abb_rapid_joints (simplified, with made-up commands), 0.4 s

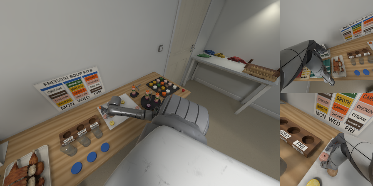R joints 7 32 -19 101 24 -57 41, 606 -318 50, 4 29 -96, 99 -15 -1, 28, tips 14 20 134, 17 81 135, 7 47 80, -11 44 71. L joints 112 67 -61 114 -87 97 -107, 473 119 636, 0 0 -100, -100 0 0, 104, tips 9 10 133, 25 -112 135, 6 -113 135, -11 -113 131. Torso joints 921. Base. Head -59 43. Camera 98 -72 765, 37 -63 -68, -86 -51 0
T_ROB_R: MoveAbsJ [7.3,32.4,-18.9,100.7,24.2,-56.5,40.8], v10, fine, tool0;
T_ROB_R: g_MoveTo 27.6;
T_ROB_R: Set_thumb [13.6,20.2,134.1];
T_ROB_R: Set_index [16.5,80.9,135.5];
T_ROB_R: Set_middle [6.6,47.1,79.9];
T_ROB_R: Set_ring [-10.7,43.5,71.1];
T_ROB_L: MoveAbsJ [111.9,66.8,-60.9,113.6,-86.7,97.2,-107.2], v10, fine, tool0;
T_ROB_L: g_MoveTo 103.7;
T_ROB_L: Set_thumb [8.8,9.9,133.1];
T_ROB_L: Set_index [24.9,-112.5,134.8];
T_ROB_L: Set_middle [6.5,-112.6,135.3];
T_ROB_L: Set_ring [-11.3,-113.2,131.3];
Set_torso [920.8];
Set_base [0.0,0.0,0.0];
Set_head [-59.1,43.0];

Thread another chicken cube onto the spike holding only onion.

T_ROB_R: MoveAbsJ [7.1,31.5,-19.4,98.2,23.5,-54.1,40.0], v50, fine, tool0;
T_ROB_R: g_MoveTo 14.1;
T_ROB_R: Set_thumb [14.7,29.7,134.1];
T_ROB_R: Set_index [16.3,73.0,135.5];
T_ROB_R: Set_middle [6.5,47.2,80.0];
T_ROB_R: Set_ring [-10.7,43.5,71.2];
Set_base [-0.1,0.1,0.0];
